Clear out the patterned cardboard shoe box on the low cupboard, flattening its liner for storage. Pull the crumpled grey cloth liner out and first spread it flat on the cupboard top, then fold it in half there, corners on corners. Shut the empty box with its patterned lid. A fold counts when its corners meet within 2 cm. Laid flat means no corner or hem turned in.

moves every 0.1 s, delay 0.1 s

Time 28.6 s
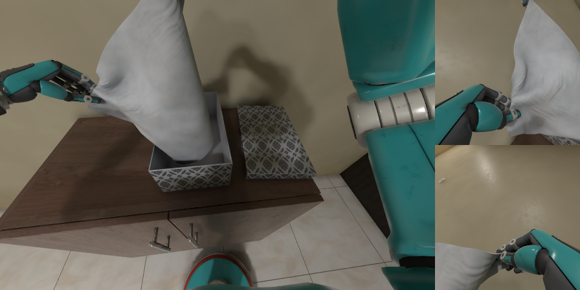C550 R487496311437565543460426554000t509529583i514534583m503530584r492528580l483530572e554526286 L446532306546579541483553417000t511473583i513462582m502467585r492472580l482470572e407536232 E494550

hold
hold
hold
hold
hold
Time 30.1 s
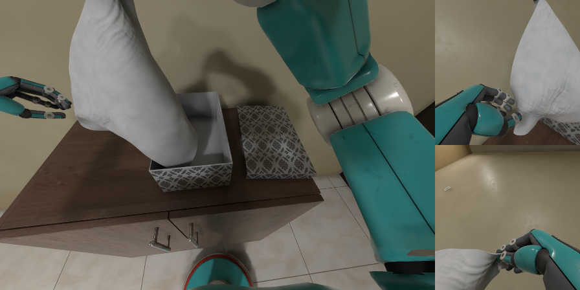C550 R469498308433560543458421544000t509529583i514533583m503530584r492528580l483530572e542526289 L430536301559576529492542409018t510482582i514452583m503455584r490455581l480454575e407524223 E494550

R459503493506494501500 L467511486491499488500t500506500m500495499l501496498
R460503493506495502500 L469513487491499488500r501497500l501496498
R463503493506496502500 L471515487490498488500l500496498
R466503494505496501500e476495495 L474516488490498487500l500496498
R469504494504496501500e482489495 L477517488491498486500l499497498
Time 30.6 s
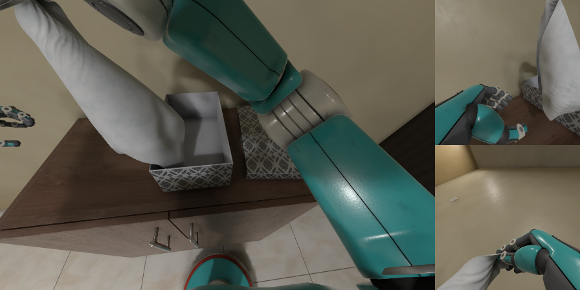C550 R449500306428554543457416533000t509529583i514533583m503530584r492528580l483530572e526527288 L414542295572567520501528404034t510491582i514447583m503447582r492447581l483449574e407525222 E494550

R472504494504496502500e484487494 L478518488491497486500l499497498
R475503494504497502500e484491494 L479519488491497486500l499497499
R479503494503497501500e485492493 L481518489492498486500l499498499e501523517
R488502496 L489512493495499491500l500498499
Ll500498499
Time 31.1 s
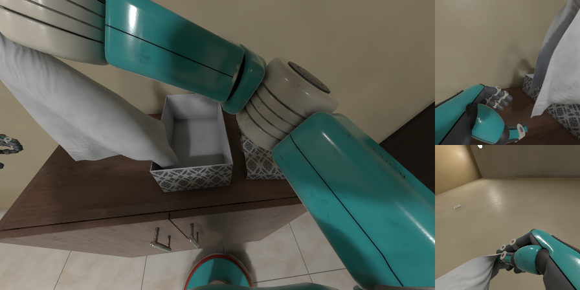C550 R433502303424550542456413524000t509529583i514533583m503530584r492528580l483530572e518522285 L401552290587547514510510401034t510491582i514447583m503447582r492447581l482448574e407533228 E494550

L502498498l500497498
R503499498 Ll499497499
Ll499498499
Ll499498499
Ll499498499
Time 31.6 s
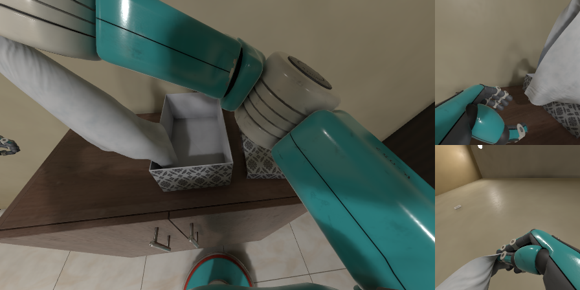C550 R433502303424550542456413524000t509529583i514533583m503530584r492528580l483530572e517521285 L400551290588546514511509401034t510491582i514447583m503447582r492447581l482448574e407535229 E494550

Ll499497499
Ll499497498 E505500
Ll500497498 E526499
Ll500498499 E557499
Ll500498499 E590498
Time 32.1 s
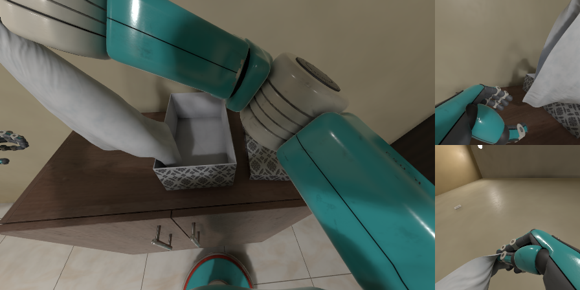C550 R435502305425550544457413525000t509529583i514533583m503530584r492528580l483530572e519521284 L402551292588546511508509401034t510491582i514447583m503447582r492447581l482447574e407535232 E495550

Ll499498499 E612498
Ll499498499 E618497
Ll499498499 E606498
Ll499498499 E578498
Ll499497498
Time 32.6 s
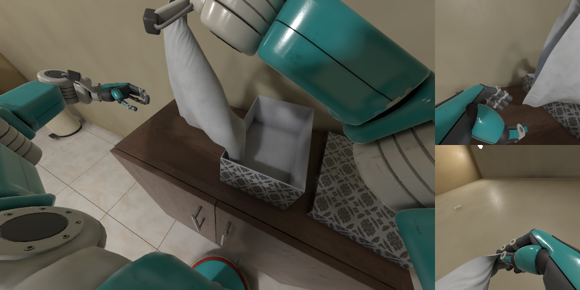C549 R487502327463550578479413545000t509529583i514533583m503530584r492528580l483530572e545522263 L453552336579546460451509414034t510491582i514447583m503447582r492447581l482448574e423535282 E530549

Ll500497498
Ll500497498
Ll499498499
Ll499498499
Ll499498499
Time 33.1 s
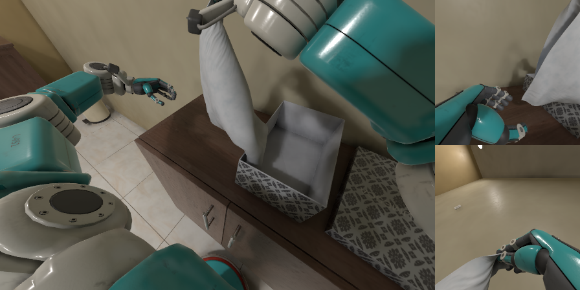C549 R498502328471550582483413547000t509529583i514533583m503530584r492528580l483530572e548522258 L464552340574546452442509419034t510491582i514447583m503447582r492447581l483447574e429535290 E536549

Ll500498499
Ll500498499
Ll499498499
Ll499497499
L508503498497500498500t500497500i500501500r500502500l499499498
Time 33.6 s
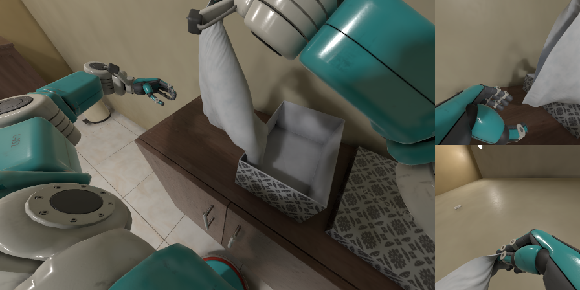C549 R498502328471550582483413547000t509529583i514533583m503530584r492528580l483530572e548522258 L464552340574546452442509419034t510491582i514447583m503447582r492447581l482448574e429535290 E536549

L523511502491500494500t500491499i500504500m500502500
L535517504487500491500t500497500i500501500m500501500e522530513
L539518504487500490500t500492499i500505500m500503500e526533513
L535516500489500492500t500503500i500499500m500501500e523528508
L529512495492500494500i500499500e515520503
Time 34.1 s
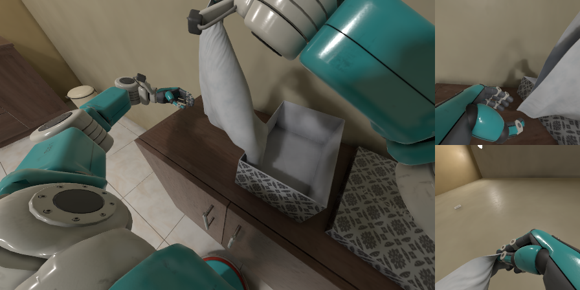C549 R498502328471550582483413547000t509529583i514533583m503530584r492528580l483530572e548522258 L478558342579527445442502418024t510484582i514451583m503449582r492449581l482447572e436544294 E536549

L524509490496500497500e506515498
L521506486e500512495
L516503487e499509495
L507500492500500500500
L502499496
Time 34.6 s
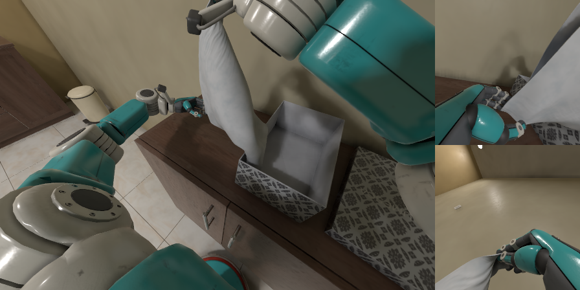C549 R497502328471550582483413547000t509529583i514533583m503530584r492528580l483530572e548522258 L489562339579521443442500419029t510488582i514449583m503449582r492449581l482447572e438552292 E536549

hold
L500499497
hold
hold
hold
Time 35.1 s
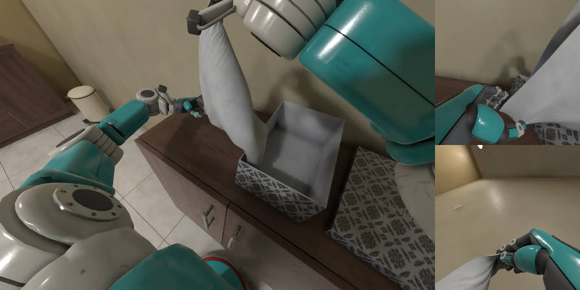C549 R497502328471550582483413547000t509529583i514533583m503530584r492528580l483530572e548522258 L489562338580521443442499419029t510488582i514449583m503449582r492449581l482447572e438552292 E536549

hold
L502498497t500496500i500505500m500504500r500505500l500506500
L504497497
Lt500496500i500505500m500504500r500506500l500506500
Lt500497500i500505500m500504500r500506500l500506500
Lt500497500i500505500m500504500r500506500
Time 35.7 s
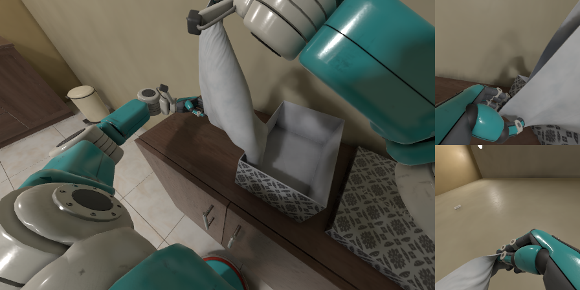C549 R498502328471550582483413547000t509529583i514533583m503530584r492528580l483530572e548522258 L490562338580521443442499419021t510485582i514454583m503454582r492455581l482454572e438552292 E536549

Lt500497500i500505500m500504500r500506500l500505500
Lt500497500i500506500m500504500r500506500l500505500
Lt500497500i500506500m500504500r500506500l500505500
Lt500497500i500506499m500504500r500506500l500505500
Lt500502500i500506499m500504500r500506499l501505500
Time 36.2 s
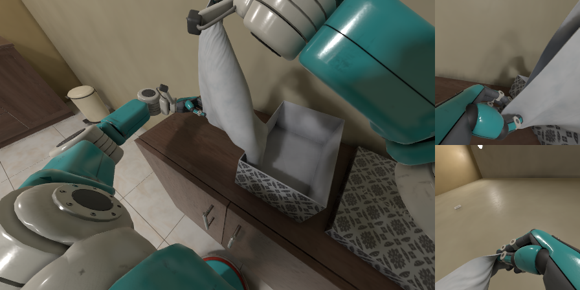C549 R497502328471550582483413547000t509529583i514533583m503530584r492528580l483530572e548522258 L490562338580521443442499419009t510480582i514463583m503460582r492464581l481462572e438552292 E536549

Li500505499m500505500r500506499l501505500
Lm500505500r500505500l501505500
Li500503499m500505500l501504500
Lm500505500
Li500502500m500505500
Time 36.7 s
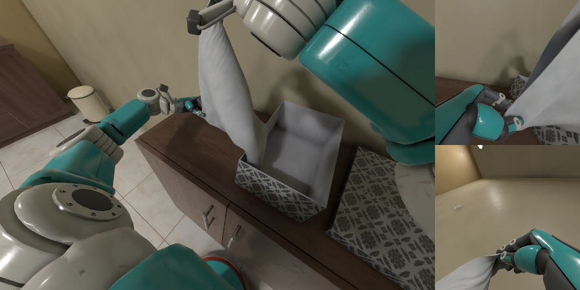C549 R497502328471550582483413547000t509529583i514533583m503530584r492528580l483530572e548522258 L490562338580521443442499419005t510483582i514469582m503467583r492471581l482469572e438552292 E536549

Lm500504500l500501500
Lm500503500
Lt500493499m500502499
Lt501486497i499504498m500503498
Lt502481493i499507496m501504497
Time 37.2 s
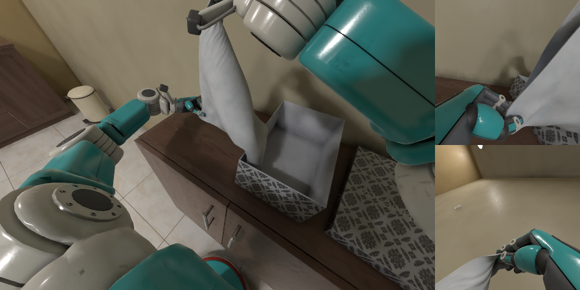C549 R497502328471550582483413547000t509529583i514533583m503530584r492528580l483530572e548522258 L490562338580521443442499419001t510482582i514471582m503472583r492472581l482470572e438552292 E536549

Lt502481493i498508496m501505497
L501498497
hold
L500498497t501482493i497510495
hold
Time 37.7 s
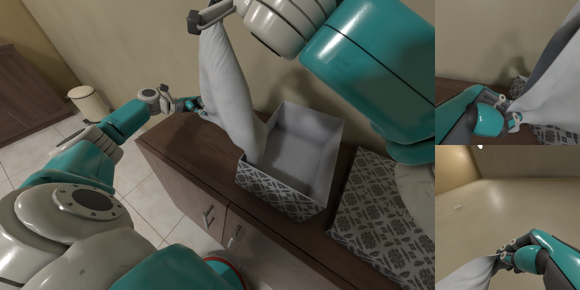C549 R497502328471550582483413547000t509529583i514533583m503530584r492528580l483530572e548522258 L490561338579521443442500419000t512478582i516470582m503471583r492472581l482470572e438552292 E536549

hold
hold
hold
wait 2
R500496498500501500500 L492486500508498502500
R500493498500502500500e497492500 L483472503515497504500e491489498
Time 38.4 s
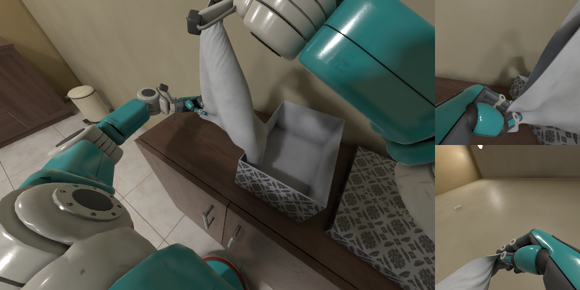C549 R498502328471550582483413547000t509529583i514533583m503530584r492528580l483530572e548522258 L490561338580521443442499419000t511478582i515469582m503471583r492472581l482470572e437552292 E536549

R500492498501503500500e497490499 L479467503519496505500
R501492498501503500500e496488499 L479467503519496505500
R501492498500503500500e496491499 L480467504519496505500
R502492498500503500500e496492499 L480467504519496505500t501482493
R502492498500503500500e496491499 L481468504518495505500
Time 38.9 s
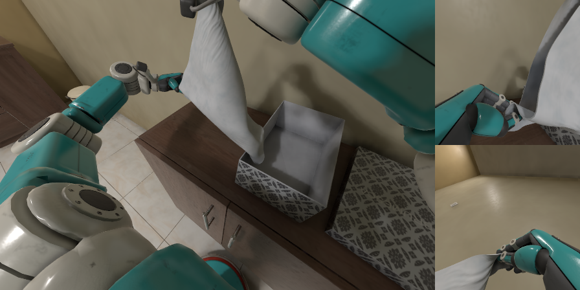C549 R498499328475550583485413547000t509529583i514533583m503530584r492528580l483530572e547517258 L482548341580541457446518418000t511478582i515469582m503471583r492472581l482470572e431543291 E536549

R502493498500503500500e497491498 L482469504518494505500e497490500
R503494498501503500500e498492498 L483470505517493505500t501482492i497511494e498492500
R504495497501503500500e499494498 L484471506517492505500
R505496497501502500500e500495498 L485472507517491505500
R505496497501502501500e500495498 L485472508517490505500
